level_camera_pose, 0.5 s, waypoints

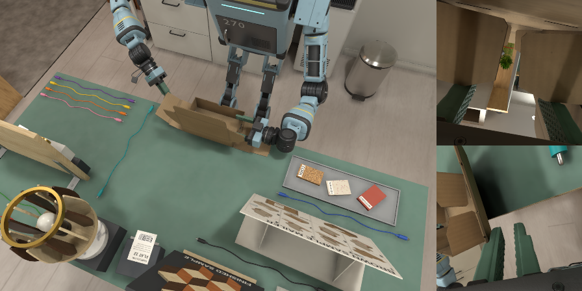R -278 1013 791, 49 65 -58, -58 74 34, 13. L 10 977 608, -91 7 40, -41 -4 -91, 70. Base. Camera 1913, -5 88 47, 100 6 0
R430753448549565442442574534013 L503744402409507540459496409070 B500500500

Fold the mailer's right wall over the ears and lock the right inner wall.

R435741443537583459418550527034 L502747402409508541459497409071
